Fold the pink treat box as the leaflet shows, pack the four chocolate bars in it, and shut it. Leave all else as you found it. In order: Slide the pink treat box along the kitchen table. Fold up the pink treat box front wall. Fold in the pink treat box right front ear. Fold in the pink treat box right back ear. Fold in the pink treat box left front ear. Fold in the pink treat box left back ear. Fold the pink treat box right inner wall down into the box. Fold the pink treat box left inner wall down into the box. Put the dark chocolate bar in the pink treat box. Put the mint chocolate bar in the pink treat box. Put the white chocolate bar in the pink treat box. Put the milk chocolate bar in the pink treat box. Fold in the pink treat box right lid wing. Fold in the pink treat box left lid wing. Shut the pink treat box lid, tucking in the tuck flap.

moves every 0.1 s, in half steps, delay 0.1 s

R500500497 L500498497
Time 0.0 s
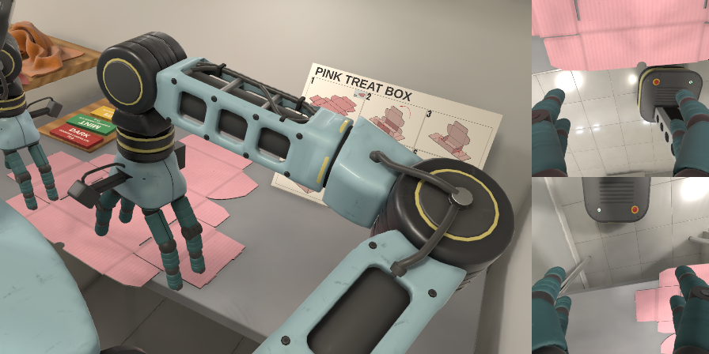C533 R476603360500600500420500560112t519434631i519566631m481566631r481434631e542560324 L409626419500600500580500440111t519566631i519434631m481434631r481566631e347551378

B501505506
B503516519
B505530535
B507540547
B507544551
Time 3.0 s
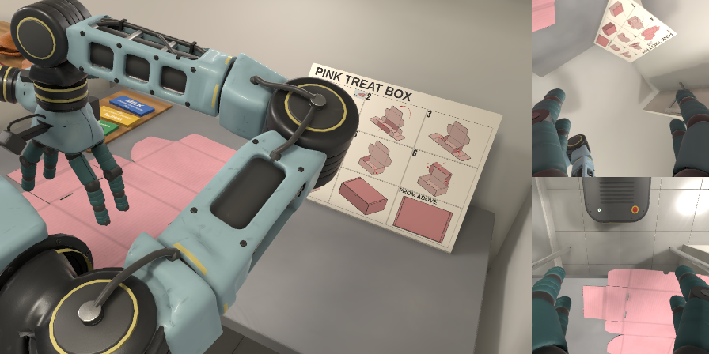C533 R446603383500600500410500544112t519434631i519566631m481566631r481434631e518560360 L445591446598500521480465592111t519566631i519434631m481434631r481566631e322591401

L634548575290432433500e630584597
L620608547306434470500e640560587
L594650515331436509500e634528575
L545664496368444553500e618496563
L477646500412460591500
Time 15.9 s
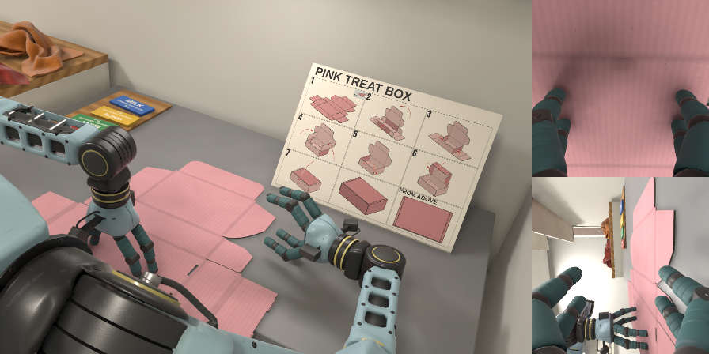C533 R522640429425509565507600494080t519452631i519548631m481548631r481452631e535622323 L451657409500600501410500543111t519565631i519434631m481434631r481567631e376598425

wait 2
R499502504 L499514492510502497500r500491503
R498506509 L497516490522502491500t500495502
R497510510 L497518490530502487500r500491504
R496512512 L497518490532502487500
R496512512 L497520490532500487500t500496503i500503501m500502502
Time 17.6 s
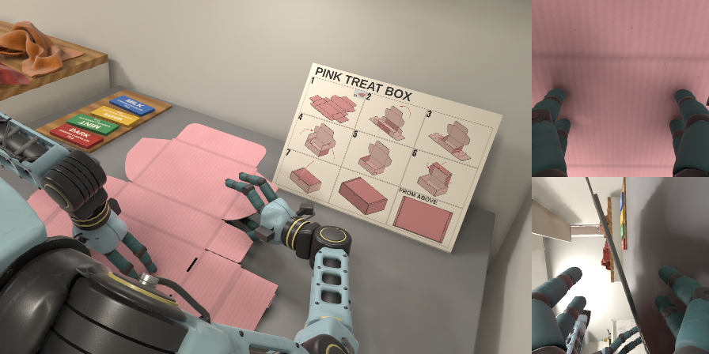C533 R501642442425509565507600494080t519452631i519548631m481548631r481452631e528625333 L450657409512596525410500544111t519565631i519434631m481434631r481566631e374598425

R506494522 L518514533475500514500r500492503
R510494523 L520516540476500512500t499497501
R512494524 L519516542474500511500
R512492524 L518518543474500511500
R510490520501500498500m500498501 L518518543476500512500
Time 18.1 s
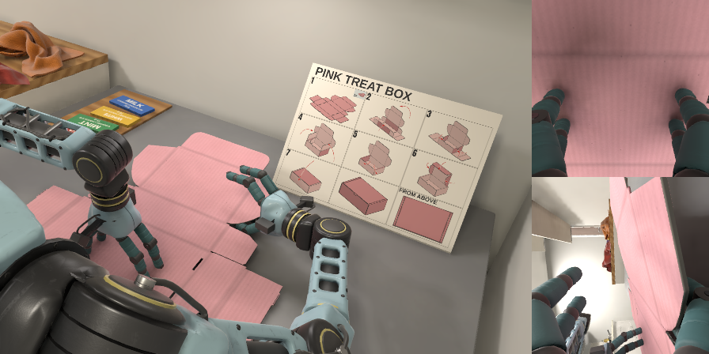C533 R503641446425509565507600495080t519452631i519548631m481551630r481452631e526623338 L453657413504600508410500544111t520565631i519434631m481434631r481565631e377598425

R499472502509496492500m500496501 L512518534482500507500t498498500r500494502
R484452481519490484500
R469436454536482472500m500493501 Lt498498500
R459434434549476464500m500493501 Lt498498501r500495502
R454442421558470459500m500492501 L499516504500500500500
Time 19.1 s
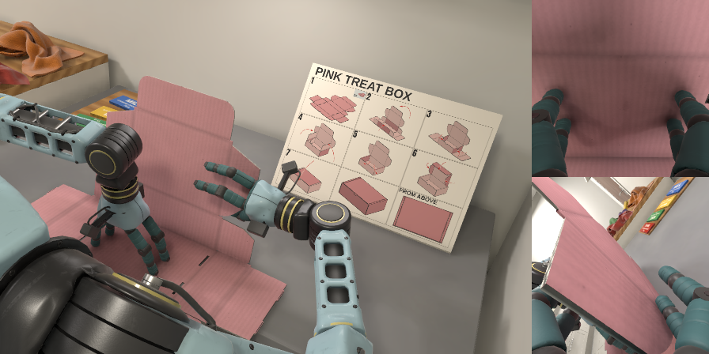C533 R490626423412508547539571559080t519452631i519548631m481548631r481452631e533625321 L454656416509598520410499544111t518565631i519432630m481435632r481562633e376597425

R454528401569484464500 L489510482588500459500m500499500r500503499
R456540405571488465500m500494500 L490510477586502459500i500508503r500505498
R460550413570490467500 L492512481567502467500i500510503
R465556424563492469500 L495512486542502481500t502499501i500511505
R473546442546494479500m500495500 L496514492523502492500t502498501i500511504m500499499
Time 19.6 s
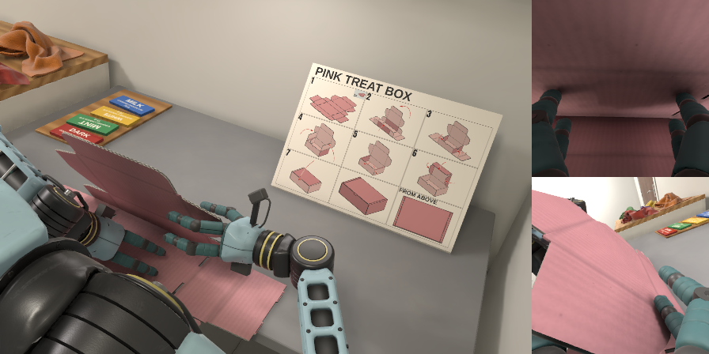C533 R481634404411508545545521587080t519452631i519548631m481547631r481452631e531630304 L453654414532570564410501543111t515568631i519431630m481435632r481566631e376600424

R484530468 L497514498510502500500t504497501i500511504
R500498503500498500500m500495500 L497514500501502506500i500511504
R515470536478500509500e517484540 L499514504489502512500t505496501i500511504
R530450570458502519500t500499501 L501516508471500518500t504496502i500512504
R542446594446506525500m500496500 L503518512452500527500t504495502
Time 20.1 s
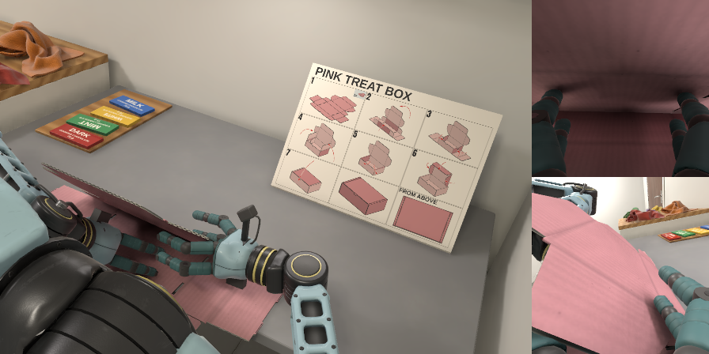C533 R482633406410508544544524586080t519452631i519548631m481545631r481452631e531630306 L454654414531573561410501544111t517568630i519432630m481434631r481566631e376600424

R547456610440514530500m500498500 L504522518434500535500t505495502i500513505e494476505
R550472620436522532500t500501500 L504524521422500541500
R552498624438530533500m500501500 L506528522415498544500t505495502i500514505
R555516616443536533500m500502500 L507528518416498539500t504495502i500516506
R576520569456530525500m500503500 L506524512437498528500i500517506
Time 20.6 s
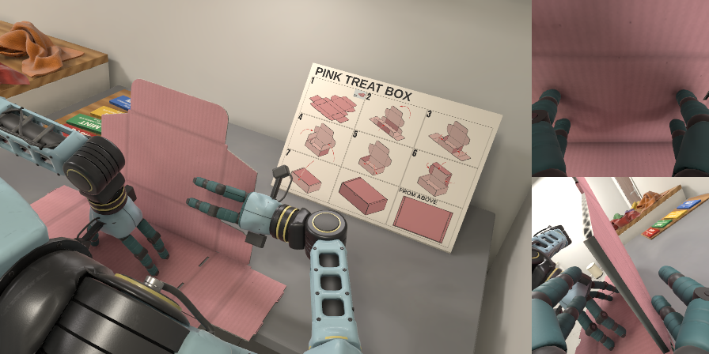C533 R493629428415508552544565562080t519452631i519548631m481544631r481452631e531627324 L455657417506599516411499545111t520567631i519430630m481434631r481566631e377596425

R601514515474520515500m500504500 L505520506i500518506
R619508471489504504500 L520516513
R624506448500490493500e528466496 L541514526i500517505
R609508441516466475500e523452530 L558514539t501494502r500498501
R589508441530446460500 L568514546t499494502m500499500r500497501
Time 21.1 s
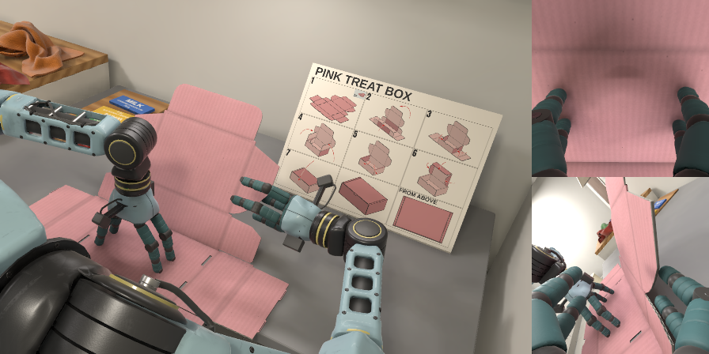C533 R514631425416511552544570556080t519452631i519548631m481548631r481452631e534622325 L460657420500600499411501545111t522567631i519436632m481435631r481569630e384597425

R563508442540430450500 L570514547t498494502r500496501
R542506444543422445500 L566512542t497494502i500512503r500495502
R524506448546418442500 L547498528t499494502i500510503r500495502
R510504450547418440500 L520486517t498495502r500495503
R492502451547418440500 L483484530i500507502r500495502
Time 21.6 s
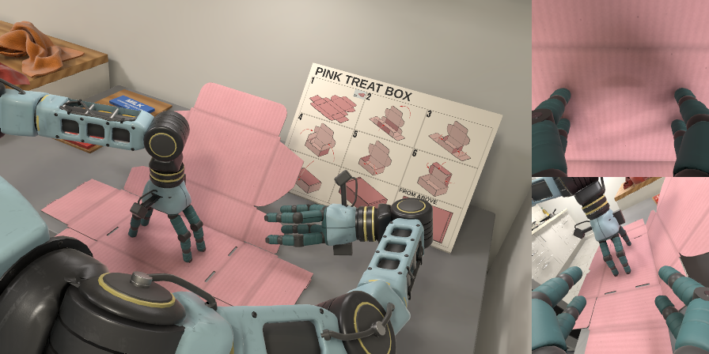C533 R523634413408539510523530593080t519452631i519548631m481548631r481452631e535610340 L471656427500600499410500544103t520562633i519442634m481434631r481565632e395596422

R474500451547418440500e511468506 L450488553t498499501i500503502r500498501
R447500450547418440500e521472486 L427492571t499503499i500498500r500501499
R426500452547418440500e524478475 L417496581t499505498i500491497
R408502453547418440500e522480474 L415498584t500504498i500490496r500502499
R396504452547418440500e520476480 L419500582
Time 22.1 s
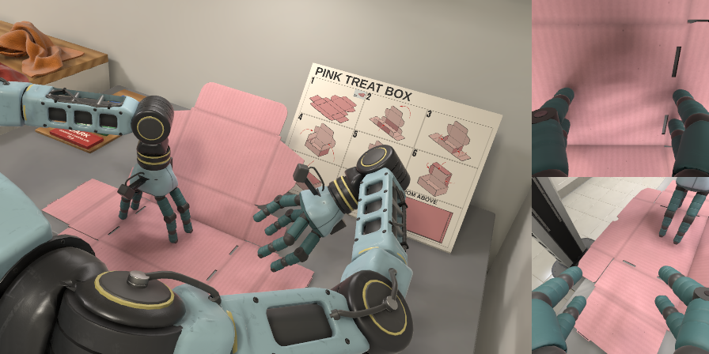C533 R513635404431571485480501598080t519452631i519548631m481548631r481452631e539605337 L459655440500600500410500544110t518565631i519439633m481434631r481565631e384595425

R389504452549418442500e514478488 L440508557502498501500
R384506451549420442500e507482498 L463518532r500501500
R385510454553426440500 L484524511
R385516457557434437500 L495522504
R388526463563446435500 L497518500500500500500
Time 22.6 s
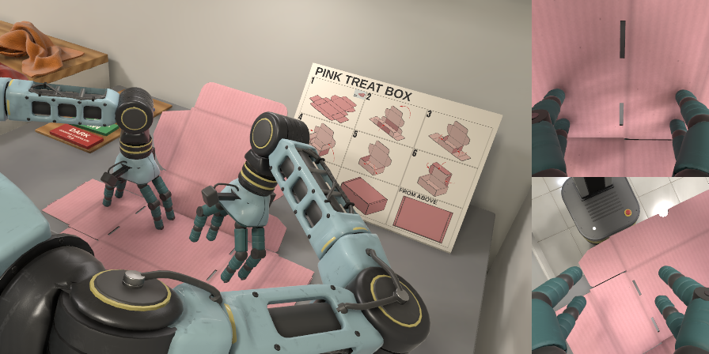C533 R493638396477597489431491572080t519452631i519548631m481548631r481452631e541601336 L452657448500600501410500543111t519566631i519434631m481433631r481566631e379595425

R389536472572458434500
R393544480579468437500 Lm500501501
R395546484585474439500 Li500501501m500502501
R396548485589478441500
R401546486585480446500 L498516499
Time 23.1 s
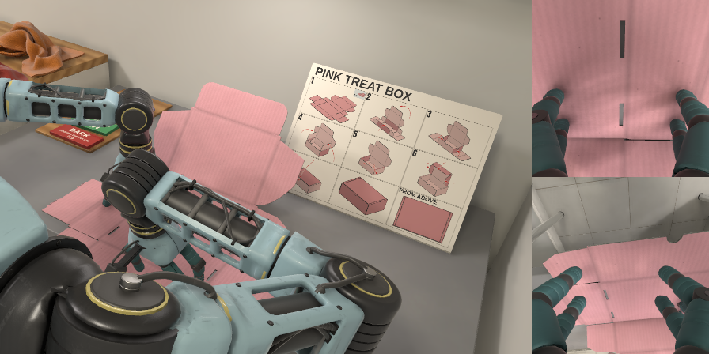C533 R471648392524586545413499549080t519452631i519548631m481548631r481452631e533606345 L452657448500600501410500544111t519566631i519433631m481433631r481566631e379595425

R426530489563486462500
R456514495537490480500 Lm500503501
R481504498 Li500502501r500499500
Lt499500501
hold
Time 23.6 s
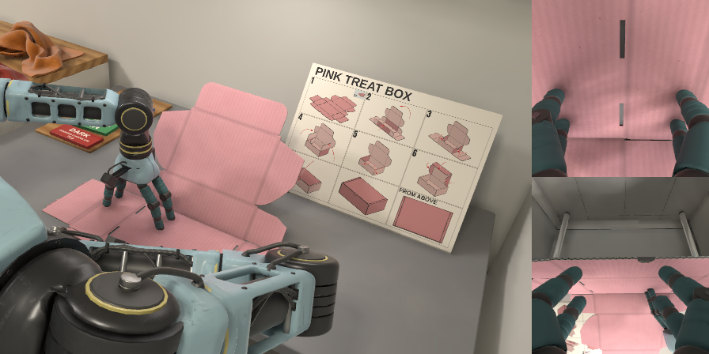C533 R464650392531571564410500544080t519452631i519548631m481548631r481452631e523610354 L452657448500600500410500544111t519566631i519433631m481433631r481567631e379595425

hold
R494520501t500496500i500504500m500504500r500496500 L497518500m500503501
R489538502e488510506 L497520500
R489550504
R494552511 Lt500499500
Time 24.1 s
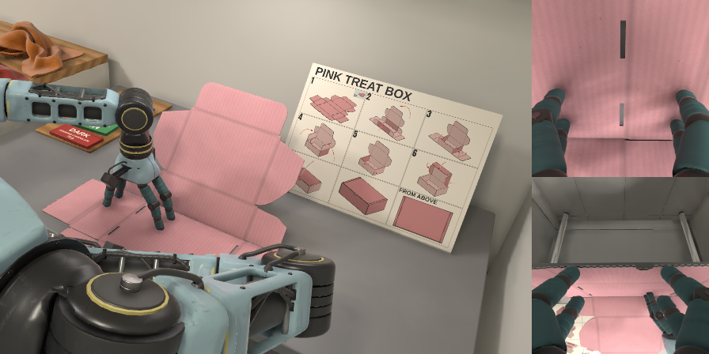C533 R463655392531571564410500544086t519449631i519551631m481551631r481449631e522611354 L452657448500600500410500543111t518567631i519434631m481433631r481567631e379595425

R508536526
R516516539 Lm500504502
R516484535 Li500502501r500498501
R511456526
R509436524t500499500
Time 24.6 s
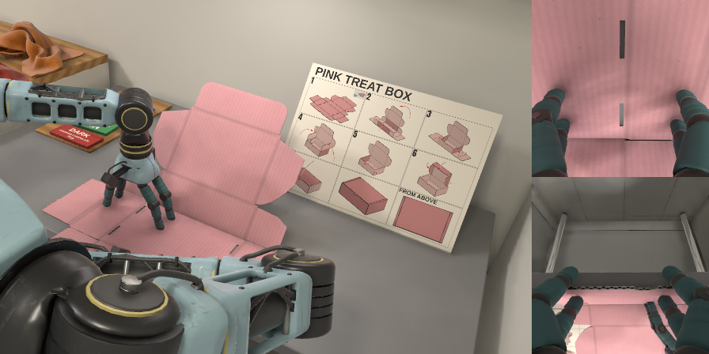C533 R465657397530571563410500543087t519448631i519552631m481552631r481449631e523610354 L452657448500600500410500543111t519566631i519433631m481433631r481567631e379595425

R511432528
R517434538 Li500503500
R521442546
R525452556i500502500e516464502 Lt500498500
R528464563t500501500e514466501 Li500503501
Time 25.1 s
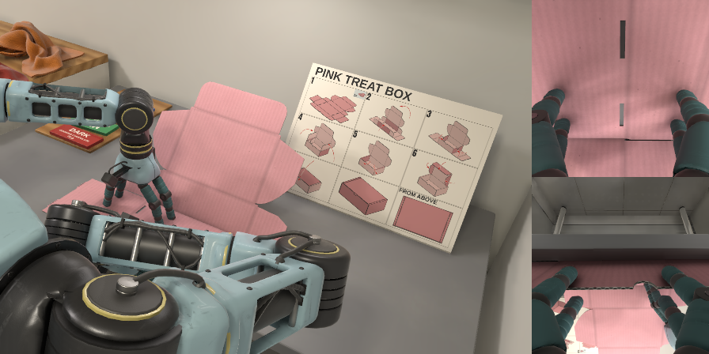C533 R468644404530571563410500543088t519447631i519551631m481552631r481449631e526604354 L452657448500600501410500543111t519566631i519434630m481433631r481567631e379595425

R531478568 Lt500498501
R532492571 Lm500505502r500497502
R531508568 Li500503502
R529520564i500502500
R522520547
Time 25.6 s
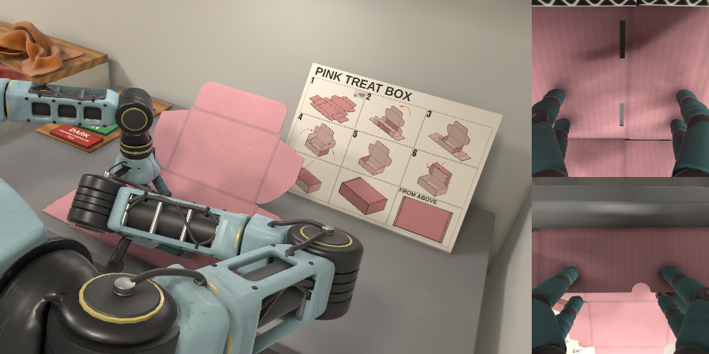C533 R474644416530571563410500543089t519448631i519553631m481552631r481449631e528601354 L452657448500600501410500543111t519566631i519434631m481434631r481567631e379595425

R512512524i500501500 Li500503502
R496494492
R483478462i500499500 Lr500496501
R471476441 Lt499498501
R465484429i500498500
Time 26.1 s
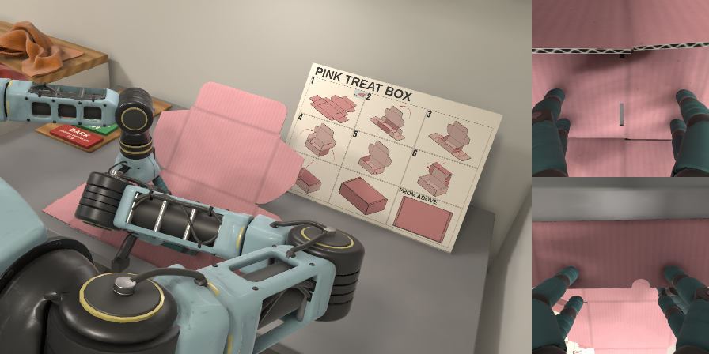C533 R473643414530571564410499543090t519448631i519554631m481552631r481449631e528601353 L452657448500600501410500543111t519566631i519433631m481434631r481566631e379595425

R463500425e486510509
R466510422497500500500i500498500
R486496415486500505500 Li500504501m500506502
R514476408472500511500e533486472
R555476409449500522500e576462432
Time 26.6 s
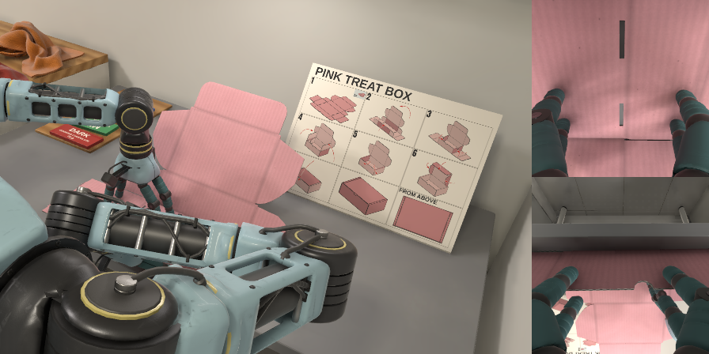C533 R468641398528575560410500543088t519448631i519552631m481552631r481449631e528602353 L452657448500600501410500543111t518566631i519433631m481434631r481566631e379595425

R592488414432500531500e599456387 Lr500496501
R617502417420500537500e601458355
R627510420418500539500 Li500504502
R626524425428502536500
R624542431443502530500 Lt500497500
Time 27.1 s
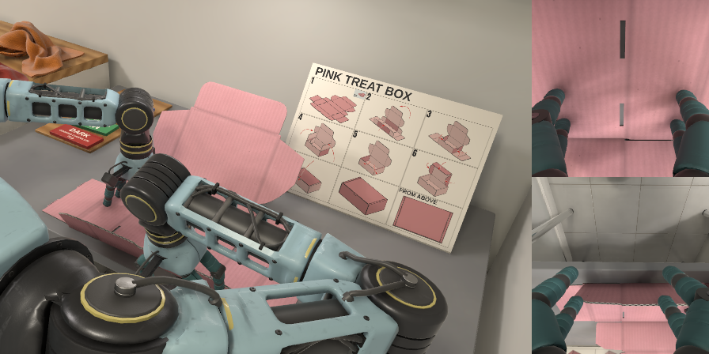C533 R489643381508598516410500543088t519448631i519552631m481552631r481449631e546595327 L452657448500600501410500543111t518566631i519434631m481434631r481566631e379595425

R619564437463502520500
R609576447 Li500505501
R579562461
Lr500496502
Lt500497502
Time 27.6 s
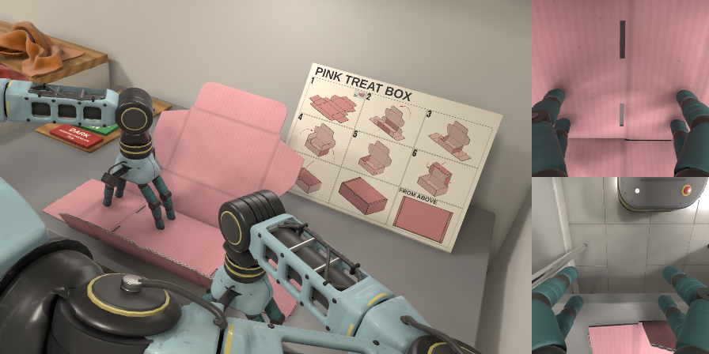C533 R509655370499600500410499544088t519448631i519552631m481552631r481449631e549594306 L452657448501600501410500543111t519566630i519434631m481434631r481567630e379595425

hold
Lr500495502
Li500504502
Lr500495502
hold
R498500503
R496500505
hold
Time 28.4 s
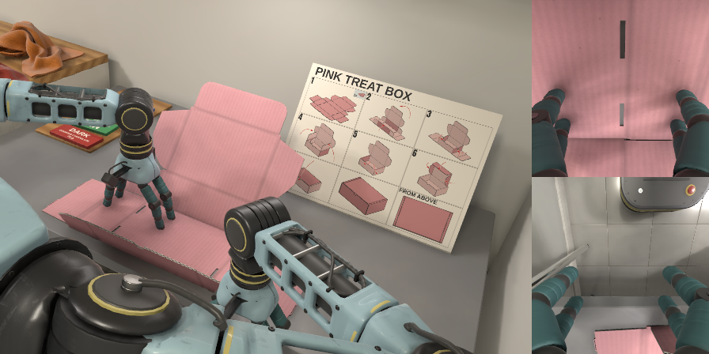C533 R509655370499600500410499544088t519448631i519552631m481552631r481449631e549594306 L452657448500600501410500543111t519566631i519434631m481434631r481567631e379595425

Lr500494503
Lt500496502i500505503
hold
Lr500494502
Li500505502
R505494514500498500500t500496500i500504500m500504500r500495500
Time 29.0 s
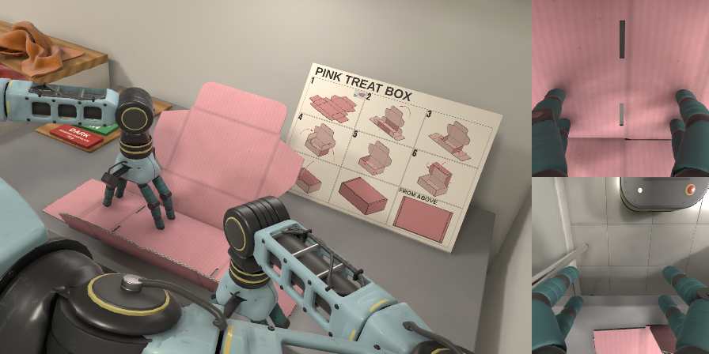C533 R509655371499600500410499544088t519448631i519552631m481552631r481448631e549594306 L452657448500600501410500543111t519566631i519434632m481434631r481566631e379595425

R516484535
R527478558m500504500r500496500 Lm500506502
R531476573498498499500 Lt499497501
R526478582 Li500505501
R518484586
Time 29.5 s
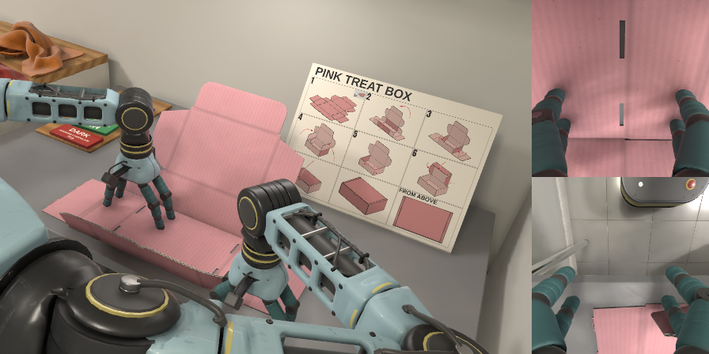C533 R514651381499600500409500542095t519444631i519556631m481555631r481444631e549594314 L452657448500600501410500543111t518566631i519434631m481434631r481566631e379595425

R509492589501500498500
R497496590
R484498588 Li500505502
R469500584 Lt500496501
R451502573m500501500
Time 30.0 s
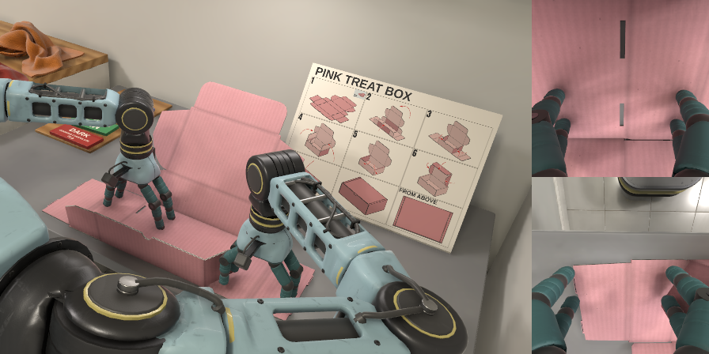C533 R513650398500600499409500542095t519444631i519556631m481555631r481444631e545597329 L452657448500600501410500543111t518566631i519434631m481434631r481566631e379595425

R435506557m500502499
R423510533 Lr500494501
R418514506m500501500 Li500506502
R430514493i500503500m500499500
R454510491i500504500 Lr500494502
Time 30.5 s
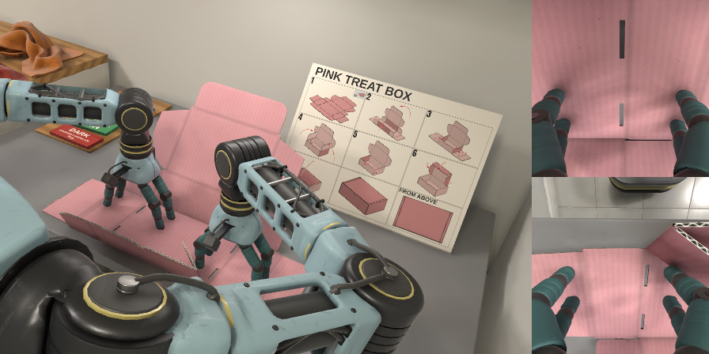C533 R500652404500600500409500543093t519444631i519554631m481557631r481444631e539600339 L452657448500600501410500543111t519566631i519434631m481434631r481566630e379595425

R500504497m500499500
R557496507
R602492511i500502500
R627494507 Li500506503
R636494505i500499500e526478459 Lr500494503
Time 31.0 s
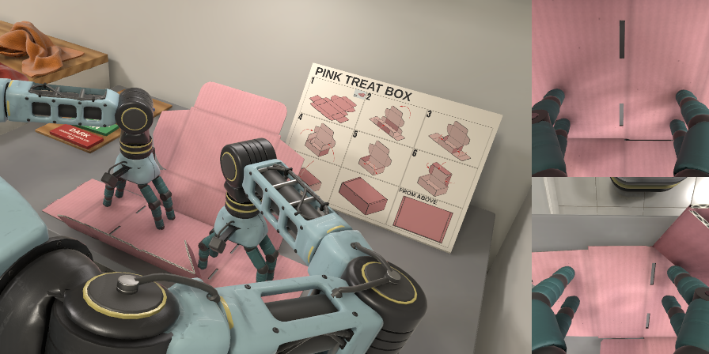C533 R512652405500600500409500542098t519444631i519558631m481556631r481444631e541599336 L452657448500600501410500543111t519566631i519433631m481434631r481566630e379595425

R638494506
R632494521 Lt499497502
R624498545501500498500
R608504573508500496500 Li500507502
R587510597517500490500
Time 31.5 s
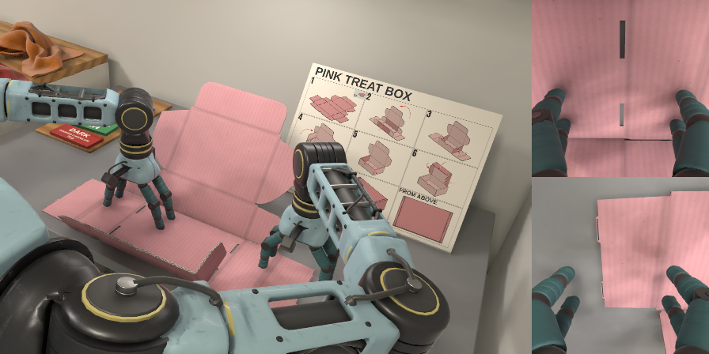C533 R536651411499600501409499542096t519444631i519556631m481556631r481444631e543596334 L452657448500600501410500543111t518566631i519434631m481434631r481566631e379595425

R569514614528500486500
R558518623533500482500
R530518620533500482500 Lt500496501
R486514609526500485500
R455504571e469500542
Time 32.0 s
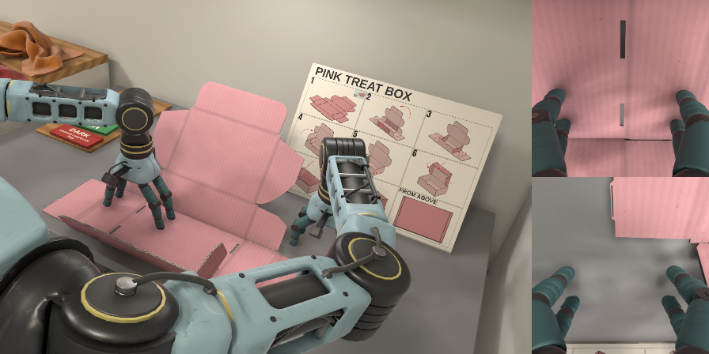C533 R546655433508598519409499542096t519444631i519556631m481556631r481444631e535597347 L452657448500600501410500543111t518566631i519434631m481434631r481566631e379595425

R444488515505500496500 Lm500506503
R448478466496500502500
R452476437492500504500
R451480428489500504500
R444486428 Lm500506502
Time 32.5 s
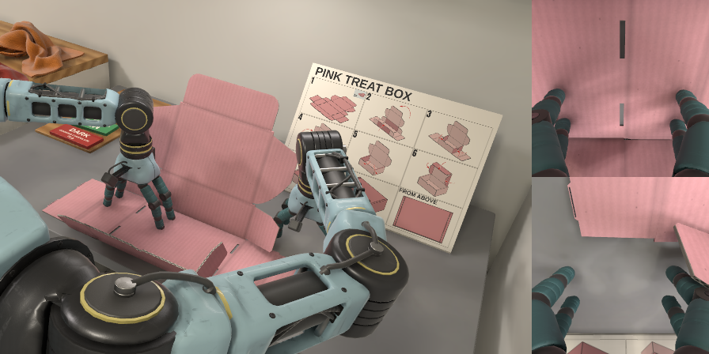C533 R536651429508598518409500542095t519444631i519556631m481556631r481444631e538596343 L452657448500600501410500543111t519566631i519434631m481434632r481566631e379595425

R436492432493500502500i500500499
R427498441493500502500
R420500453491498506500
R414500468485498506500 Li500506503
R413502493481498508500i500501500e476498542
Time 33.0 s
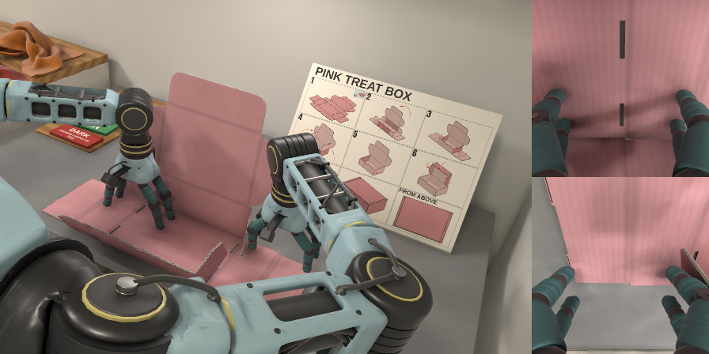C533 R520650418505599512409500542095t519444631i519555631m481556631r481444631e541597338 L452657448500600501410500543111t519566631i519434631m481434631r481566631e379595425

R418506519477500510500i500502500
R431512546480500510500
R445516567484500508500i500501500
R464516565m500503500
R479510544 Lm500506501
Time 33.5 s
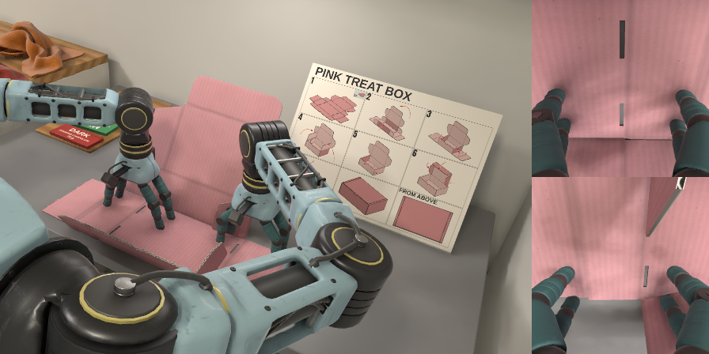C533 R509652426500600501409500542096t519444631i519557631m481554631r481444631e531597352 L452657448501600501410500543111t519566631i519434631m481434631r481566631e379595425

R480494507m500504500 Li500507502
R462472467500500500500 Lt500496502
R455442444
R461412441
R493402445i500499500m500500499 Lm500505502
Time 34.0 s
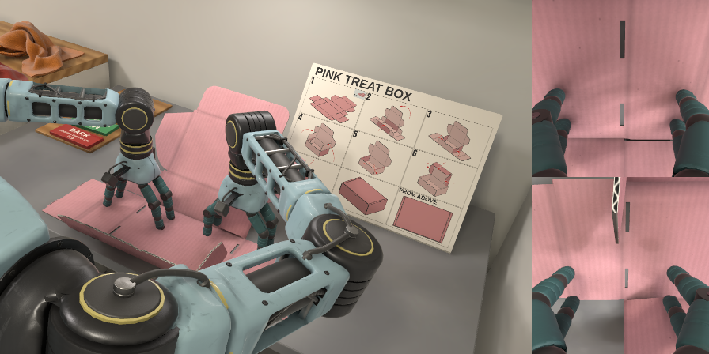C533 R503645421500600501409499542096t519444631i519557631m481558631r481444631e532596351 L452657448500600501410500543111t519566631i519434631m481435631r481566631e379595425

R535412444m500499500
R573438442e550470440
R601466438m500499500 Li500507502
R615486439498500499500 Lm500505503
R621500438496500495500
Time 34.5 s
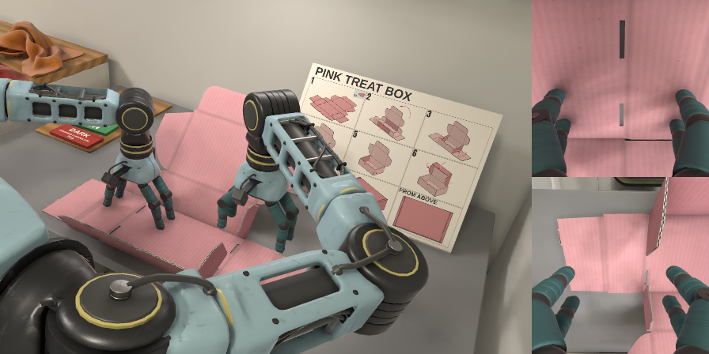C533 R516634410500600501409499542095t519444631i519556631m481557631r481444631e541591339 L452657448500600501410500543111t519566631i519434631m481434631r481566631e379595425

R621514441494500491500 Lt499496501r500494502
R617528443492500484500
R615540446488500479500
R614550448486500475500
R602562454488500473500
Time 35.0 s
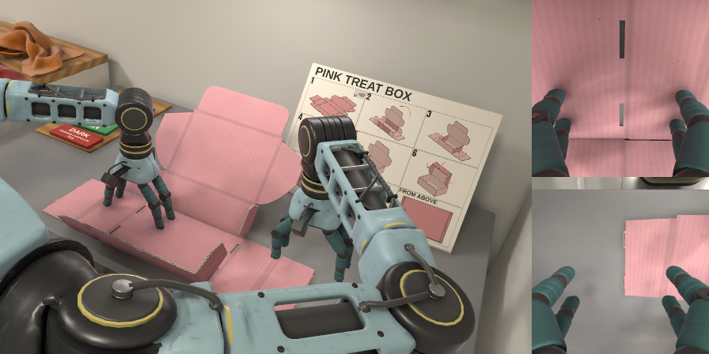C533 R542640397511599495410512542095t519444631i519556631m481556631r481444631e547591326 L452657448500600501410500543111t518566631i519434631m481434632r481566631e379595425

R583580462490500477500
R555578473493500482500 Lm500505501
R531554486 Lt500497501i500507503
R512528494
L497520498
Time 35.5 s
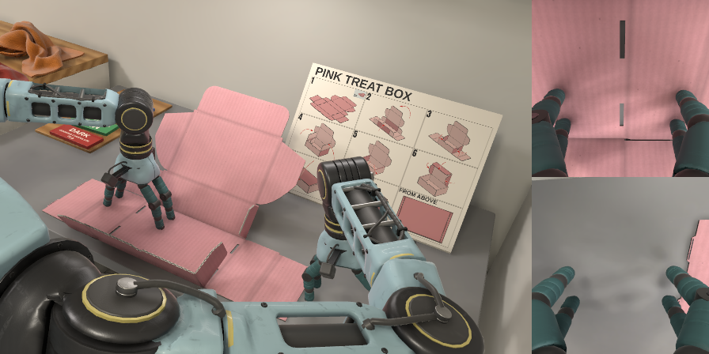C533 R551651392520598491411522541095t519444631i519556631m481556631r481444631e547594322 L452657448500600501410500543111t518566631i519434631m481434631r481566631e379595425

hold
Li500507503
Lt500496502
R496504502t500490500i500510500m500510500r500490500e500494507 Lm500504502
R490514503
R489520504
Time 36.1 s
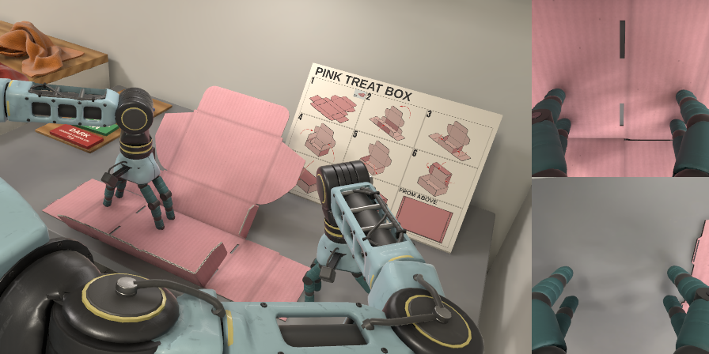C533 R551653393520597491412522541112t519435631i519564631m481564631r481436631e547594322 L452657448500600501410500543111t519566631i519434631m481434631r481566631e379595425

R489518504
R488512506
R484508508
R484508508
Ri500502500 Li500507502
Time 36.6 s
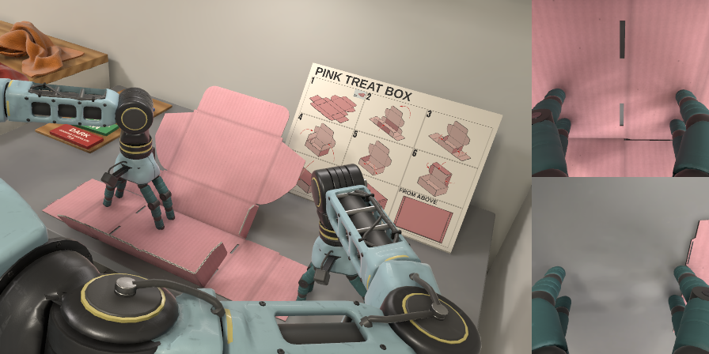C533 R549654393520598492411521541112t519434631i519563632m481562632r481434631e547594323 L452657448500600501410500543111t519566631i519434631m481434631r481566631e379595425

R489506504i500505499m500505498
R492502504497502498500 Lm500503501
R493498502i500508498m500508497 Li500506502
R493496502i500510497m500510497
R493490502i500511496m500511496 Lt500496501
